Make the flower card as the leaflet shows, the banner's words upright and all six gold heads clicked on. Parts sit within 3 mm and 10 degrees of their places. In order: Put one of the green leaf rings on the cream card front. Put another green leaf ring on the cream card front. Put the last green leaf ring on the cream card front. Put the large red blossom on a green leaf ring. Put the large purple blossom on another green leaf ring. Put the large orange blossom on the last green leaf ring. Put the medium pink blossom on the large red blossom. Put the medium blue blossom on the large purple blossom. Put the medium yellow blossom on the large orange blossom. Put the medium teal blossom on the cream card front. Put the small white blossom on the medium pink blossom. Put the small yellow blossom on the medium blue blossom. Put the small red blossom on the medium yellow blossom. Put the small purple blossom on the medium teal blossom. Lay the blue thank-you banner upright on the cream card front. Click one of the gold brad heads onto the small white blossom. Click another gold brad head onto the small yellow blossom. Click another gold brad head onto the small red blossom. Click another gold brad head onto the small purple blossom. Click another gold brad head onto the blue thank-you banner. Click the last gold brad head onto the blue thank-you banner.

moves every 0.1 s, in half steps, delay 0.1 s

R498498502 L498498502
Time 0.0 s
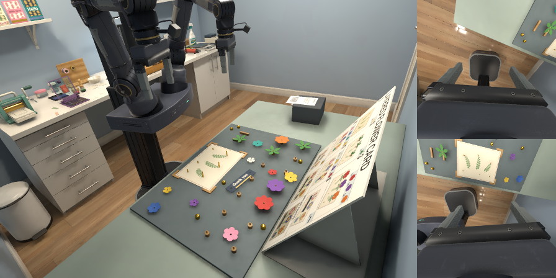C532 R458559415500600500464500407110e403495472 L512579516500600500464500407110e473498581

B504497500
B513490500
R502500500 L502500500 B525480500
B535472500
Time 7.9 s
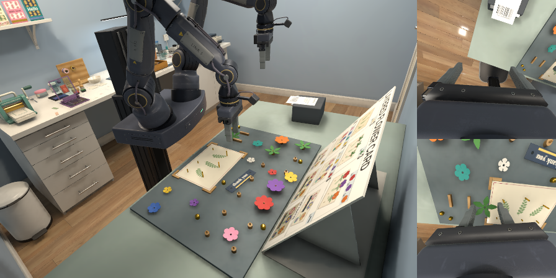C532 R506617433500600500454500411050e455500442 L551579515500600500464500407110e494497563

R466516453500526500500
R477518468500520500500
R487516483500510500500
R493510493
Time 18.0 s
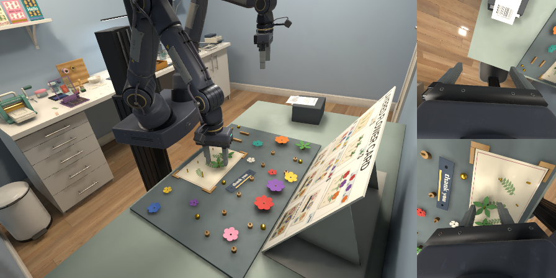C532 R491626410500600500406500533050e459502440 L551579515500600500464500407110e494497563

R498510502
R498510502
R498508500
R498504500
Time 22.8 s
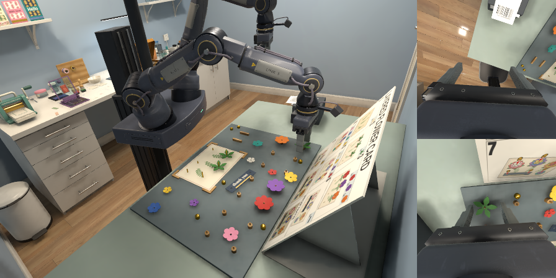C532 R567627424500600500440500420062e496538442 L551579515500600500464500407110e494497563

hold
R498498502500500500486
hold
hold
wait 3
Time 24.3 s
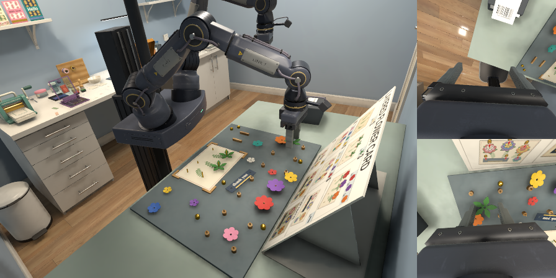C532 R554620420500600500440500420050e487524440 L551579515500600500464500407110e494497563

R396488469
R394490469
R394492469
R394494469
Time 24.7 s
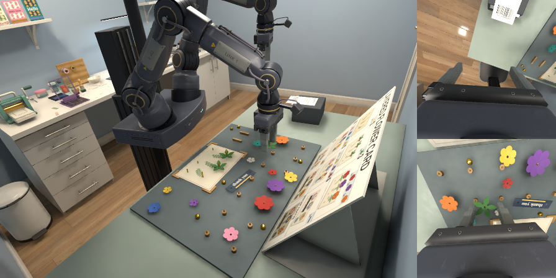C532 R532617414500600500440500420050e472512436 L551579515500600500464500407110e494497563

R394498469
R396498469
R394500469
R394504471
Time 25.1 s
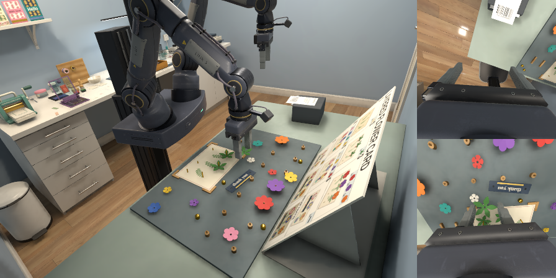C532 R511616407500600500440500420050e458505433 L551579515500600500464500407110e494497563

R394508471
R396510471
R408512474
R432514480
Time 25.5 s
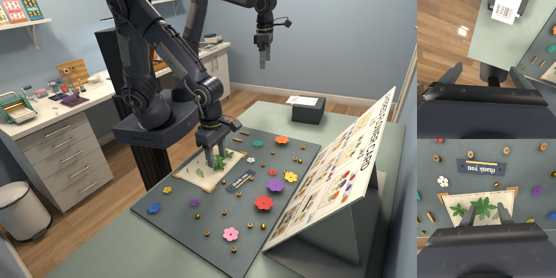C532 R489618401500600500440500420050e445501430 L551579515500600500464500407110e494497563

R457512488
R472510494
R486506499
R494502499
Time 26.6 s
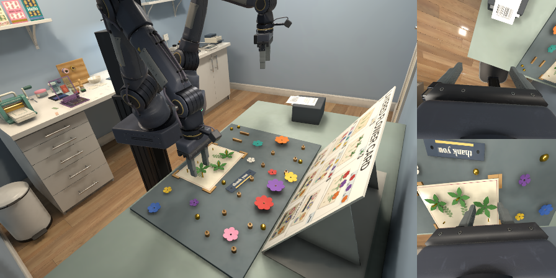C532 R478621398500600500440500420050e441501428 L551579515500600500464500407110e494497563

R502508500
R500510500500498500500
R500510500
R498510502
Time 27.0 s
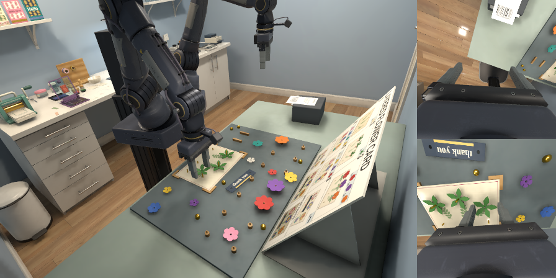C532 R478623398500600500441500420050e442501428 L551579515500600500464500407110e494497563

R500510502
R500510502
R500510502
R498510502
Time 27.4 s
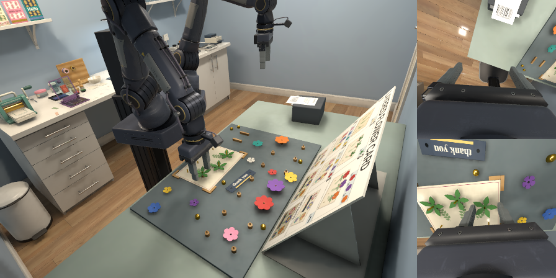C532 R478626398500600500441500419050e444502427 L551579515500600500464500407110e494497563

R498510502
R498510502
R498510502
R498506500
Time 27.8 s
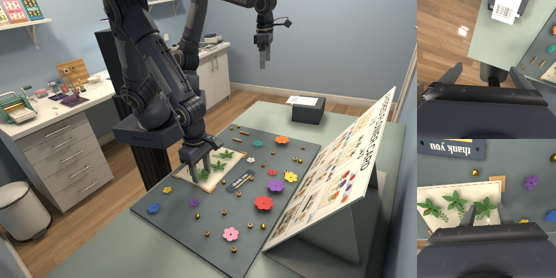C532 R478628398500600500441500419050e446503425 L551579515500600500464500407110e494497563

R500502500
hold
hold
hold
R498500502500500500511
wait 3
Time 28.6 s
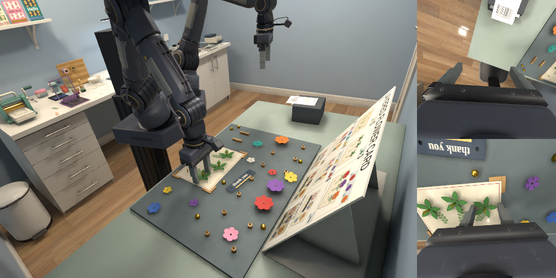C532 R478629398500600500441500419050e447504425 L551579515500600500464500407110e494497563

hold
hold
R500496502
R500480502
R500458500
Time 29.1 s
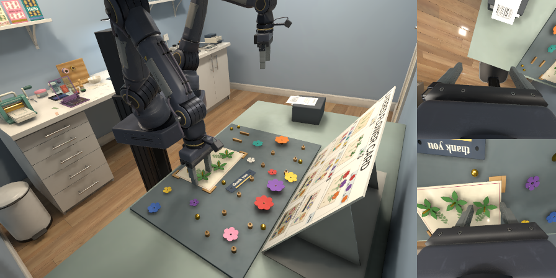C532 R478629398500600500441500420061e447504425 L551579515500600500464500407110e494497563

R515452487 L498498502
R537458471
R558470455
R571478444500502500500
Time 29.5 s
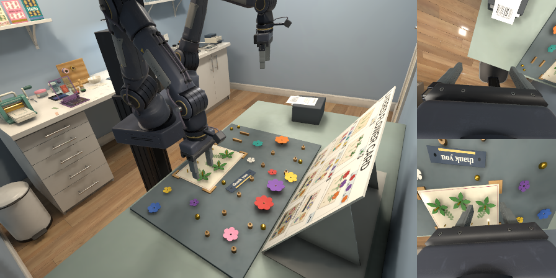C532 R482621395500600500441500420061e444502427 L551579515500600500464500407110e494497563

R576484438
R578490439
R578496439
R578502439
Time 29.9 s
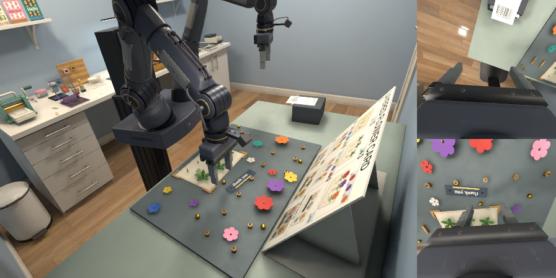C532 R497617382500600501440500420061e453508423 L551579515500600500464500407110e494497563

R578508439
R576514440
R563518449
R545518464
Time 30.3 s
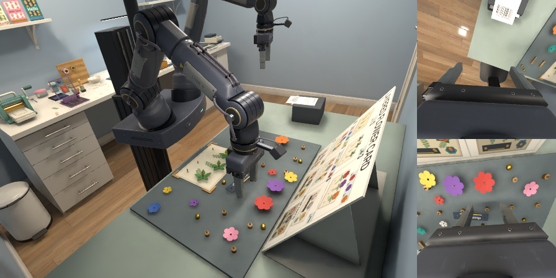C532 R514619369499600501440500420061e465520416 L551579515500600500464500407110e494497563

R526514478
R515512489
hold
R500502500
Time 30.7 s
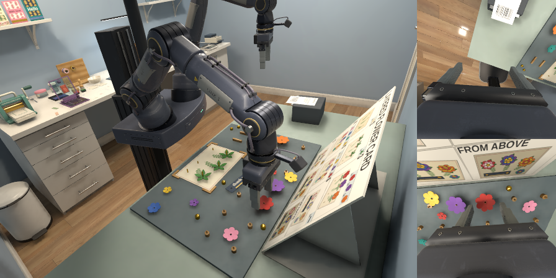C532 R521623364500600501440500420061e471529413 L551579515500600500464500407110e494497563

hold
hold
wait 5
R502504504
R504512504
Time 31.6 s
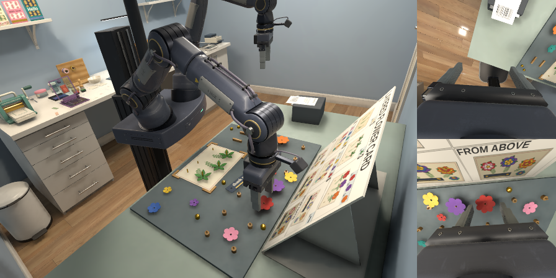C532 R521623363500600500440500420061e471529413 L551579515500600500464500407110e494497563

R502514504
R500512502
R498508502
R498504502
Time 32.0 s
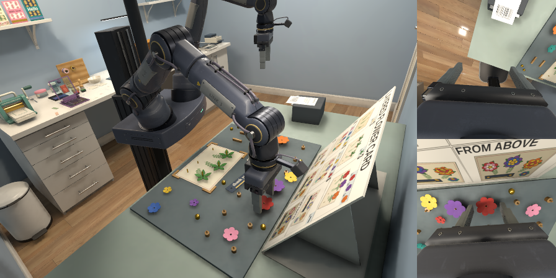C532 R521626364500600500440500420061e472530412 L551579515500600500464500407110e494497563

R498502502
hold
hold
hold
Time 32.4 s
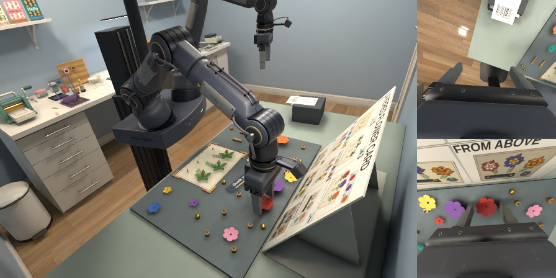C532 R521627364500600500440500420061e472531412 L551579515500600500464500407110e494497563

R500496502500500500485
hold
hold
hold
R498498502
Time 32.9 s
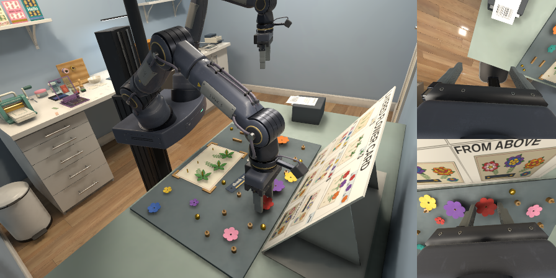C532 R521627364500600500440500420049e472531412 L551579515500600500464500407110e494497563

hold
R498496502
R498486502
R497476506
R490466525498494500500
R481462551500486500500
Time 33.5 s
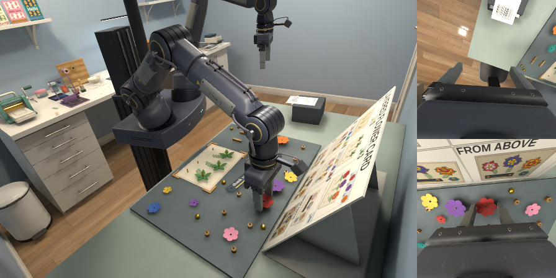C532 R521624364500600500440500420049e471529413 L551579515500600500464500407110e494497563

R473464574500482500500e472436540
R466472585500482500500e470436544
R464480593500482500500
R463486595500484500500
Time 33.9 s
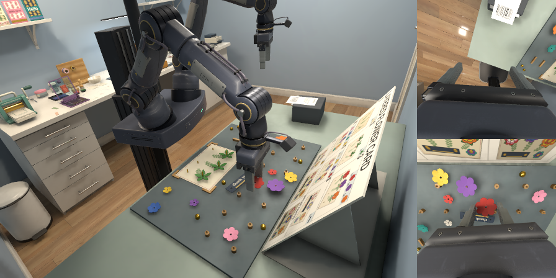C532 R517618377500600500449500414049e466517420 L551579515500600500464500407110e494497563

R465490595500484500500
R465494595500482500500
R463498597502482502500
R463502597502482502500
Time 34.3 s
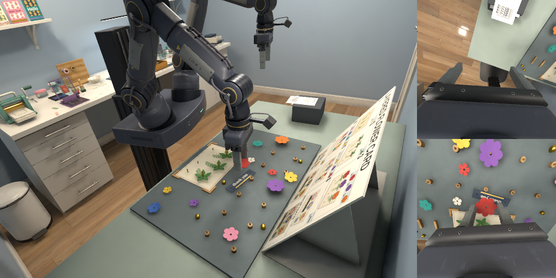C532 R510616397501600499460500408049e458507428 L551579515500600500464500407110e494497563

R463506595500482500500
R466512589500484500500
R472514572502484500500
R479514552502484500500
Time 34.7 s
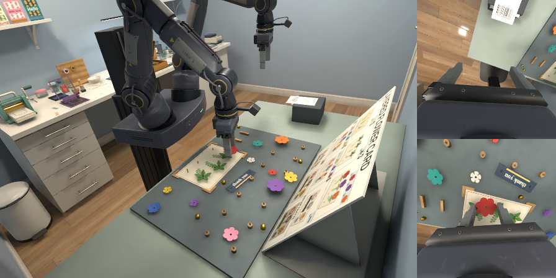C532 R503618416500600499472499404049e452501434 L551579515500600500464500407110e494497563

R487512533500490500500
R492510519500496500500
R495506508
R498502502
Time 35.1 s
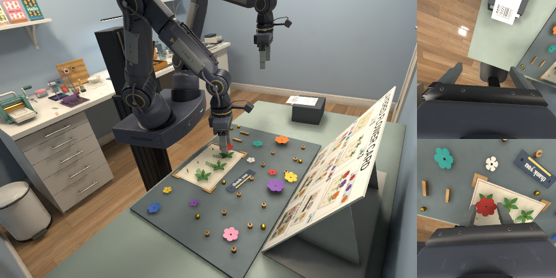C532 R500620424500600500479500402049e452500436 L551579515500600500464500407110e494497563

hold
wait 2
R500502500
R500506500
R500508500
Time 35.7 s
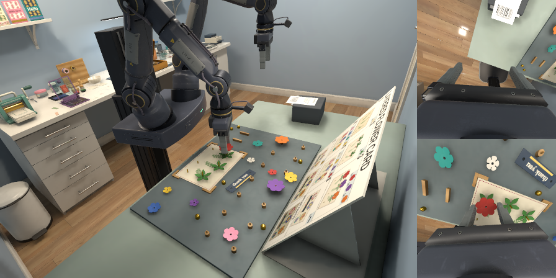C532 R500621424500600500479500402049e453501436 L551579515500600500464500407110e494497563

R498510500
R498510502
R498512502
R498510502
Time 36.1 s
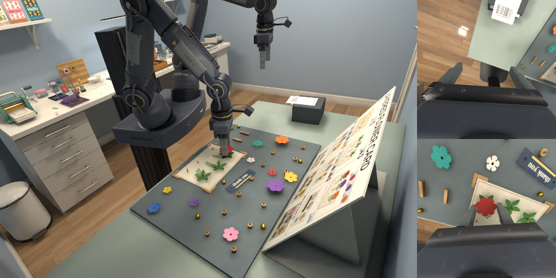C532 R500623424500600500480500402049e454502435 L551579515500600500464500407110e494497563

R498510500
R498510500
R500512500
R500510502
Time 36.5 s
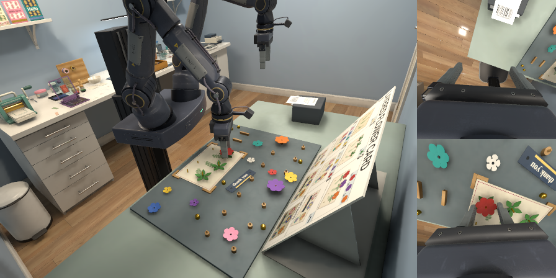C532 R500626424500600500479500402049e456503435 L551579515500600500464500407110e494497563

hold
R498500502
hold
hold
R498498500500500500512
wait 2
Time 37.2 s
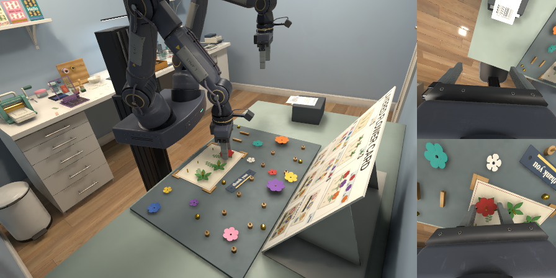C532 R500627424500600500479500402049e458503435 L551579515500600500464500407110e494497563

hold
hold
hold
R498496502
R498482502
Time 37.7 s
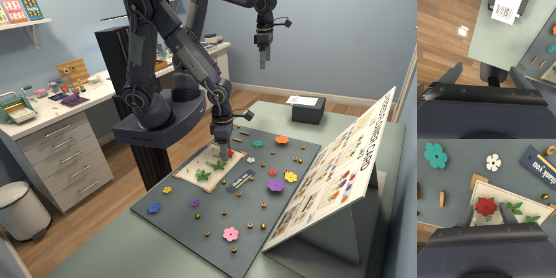C532 R500627424500600500479500402061e458503435 L551579515500600500464500407110e494497563

R502466496
R518460476
R534464455
R548472436
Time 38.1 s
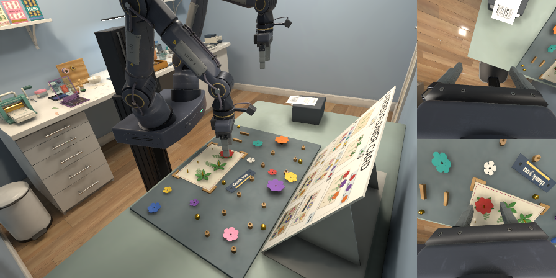C532 R502621421500600500479500402061e454502435 L551579515500600500464500407110e494497563

R555480425
R559488419
R560492417
R559498419
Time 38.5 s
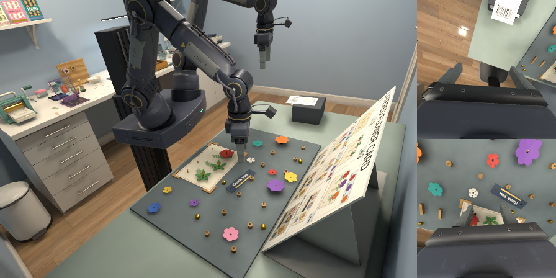C532 R514617405500600500479500402061e459506430 L551579515500600500464500407110e494497563

R559502419498498500500
R559510421
R557516425
R543518442500500498500
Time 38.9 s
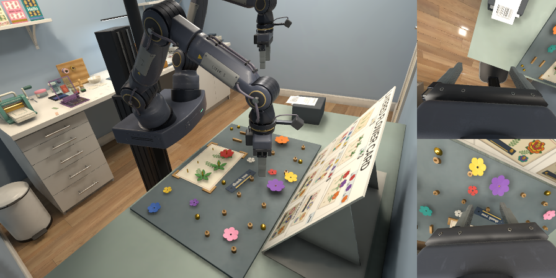C532 R527619388499600500480500402061e469517423 L551579515500600500464500407110e494497563

R528518460
R516514477
R509510489
R504504496
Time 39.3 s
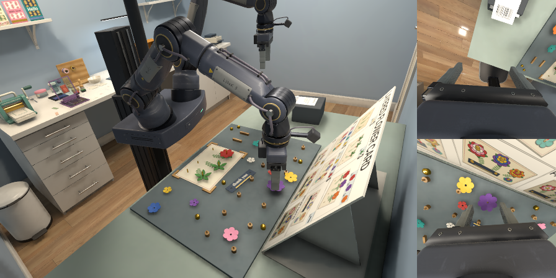C532 R532623380500600500481500402061e474526418 L551579515500600500464500407110e494497563

hold
hold
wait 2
R498506502
R498514502
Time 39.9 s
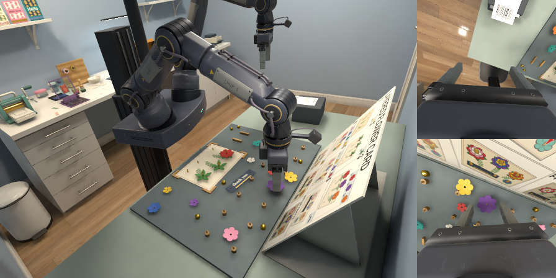C532 R533623379500600500481500402061e475527418 L551579515500600500464500407110e494497563

R498516502
R498510502
R498506502
R498504502
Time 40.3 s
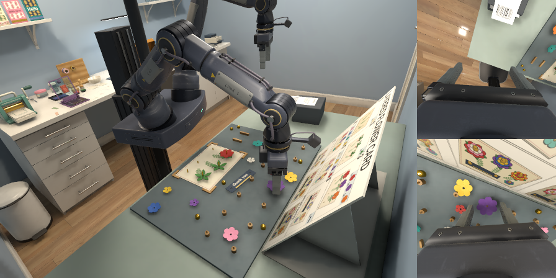C532 R533626379500600500481500402061e476529417 L551579515500600500464500407110e494497563

hold
R498500500
hold
hold
